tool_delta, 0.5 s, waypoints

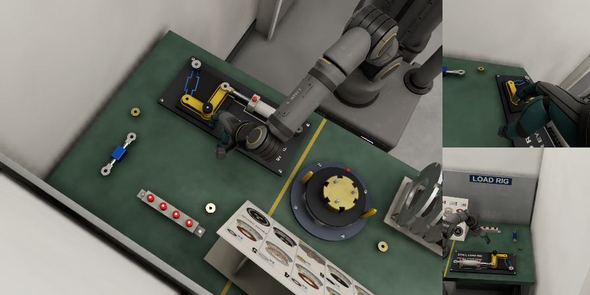R 27 964 376, -34 94 -8, -23 0 97, 51, tips 13 7 105, 18 71 106, 3 71 105. Base. Camera 1066, 4 94 33, 100 -4 0

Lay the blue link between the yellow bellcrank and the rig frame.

R499500499500500500501t500500500i500500500m500500500 B500455500
